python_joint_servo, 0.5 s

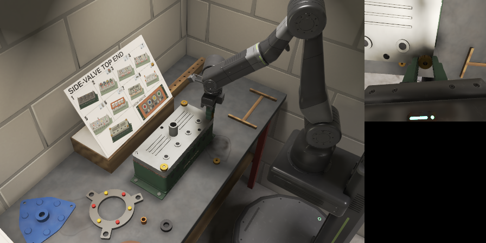R joints -23 27 102 0 50 -168, 454 94 157, 0 0 -100, 19 -98 0, 27. Torso joints 463. Base. Camera -27 995 1149, 39 -58 -71, -82 -57 0
arm.servo_j([-0.393, 0.476, 1.784, 0.003, 0.878, -2.940])
arm.gripper.move(0.027)
torso.move(0.463)
base.move(0.000, 0.000, 0.000)

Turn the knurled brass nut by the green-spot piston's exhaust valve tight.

arm.servo_j([-0.394, 0.477, 1.785, 0.002, 0.876, -2.425])
arm.gripper.move(0.000)
